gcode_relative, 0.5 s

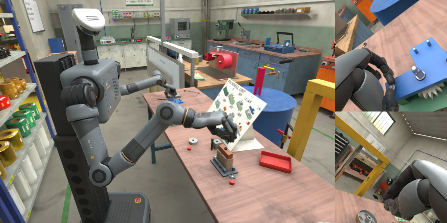R 608 -338 1117, 63 -14 -77, 75 -16 64, 0, tips 16 41 122, 24 52 125, 6 50 124, -13 41 61. L 398 587 881, 0 0 -100, -87 -49 0, 0, tips 17 -34 108, 25 -56 110, 6 -45 63, -14 -43 56. Base. Camera 427 -885 1485, -4 90 -44, 100 3 -3

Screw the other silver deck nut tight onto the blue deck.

T1 M100 (index) 0.0 -1.2 0.1
T2 G91 G1 X0.1 Y0.0 Z1.3 A0.0 B0.0 C0.0 S2.3
T2 M100 (thumb) -5.1 24.0 13.1
T2 M100 (index) 1.0 -22.0 17.0
